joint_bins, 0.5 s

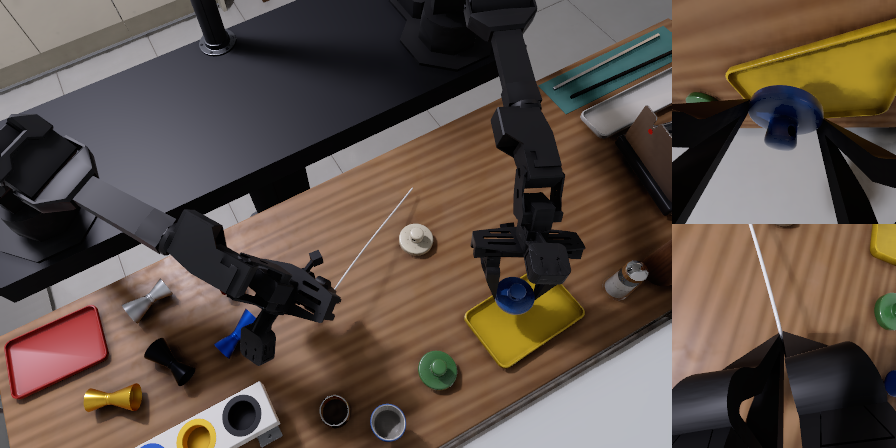R joints 34 41 60 26 60 83, 518 -62 61, 8 52 -85, 83 43 34, 1. L joints 24 45 51 5 54 -8, 655 192 64, 44 -27 -86, 50 87 -2, 59. Camera 792 -131 826, -44 16 -88, 46 89 -7

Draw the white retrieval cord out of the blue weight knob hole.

129 130 131 129 123 127 0 121 144 117 134 123 119 212
